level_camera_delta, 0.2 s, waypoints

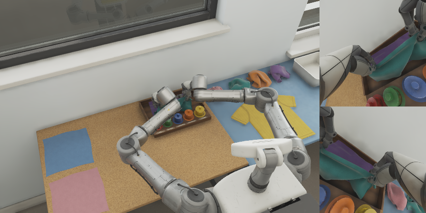R 140 1253 1245, 0 100 0, -37 0 93, 0, tips 17 41 135, 25 53 135, 9 53 136, -11 52 132. L -14 1248 1161, 0 100 -1, 38 0 -93, 0, tips 20 -60 130, 24 -74 135, 6 -66 134, -11 -69 131. Base. Camera 1338, -1 73 68, 100 2 0

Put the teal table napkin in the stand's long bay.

R495510515500499500500t505537482i494480490m496487493 L495515520501501500500t502482488i499515496m500506498r500498500 B500499500
